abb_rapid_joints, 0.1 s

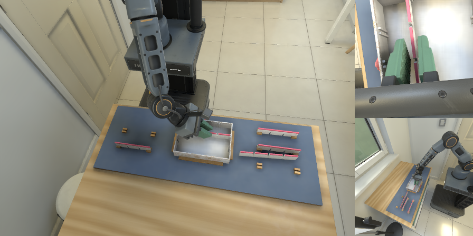R joints -22 40 106 -106 -44 -131, 467 300 48, -3 71 -70, 100 4 0, 14. Torso joints 419. Base. Camera 809 346 684, -50 -20 -84, -23 97 -9
MoveAbsJ [-22.0,39.9,106.4,-106.1,-44.2,-131.4], vmax, fine, tool0;
g_MoveTo 14.4;
Set_torso [419.0];
Set_base [0.0,0.0,0.0];

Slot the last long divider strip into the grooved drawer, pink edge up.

MoveAbsJ [-22.0,38.5,106.9,-107.0,-44.5,-130.2], vmax, fine, tool0;
Set_base [0.1,0.0,0.0];
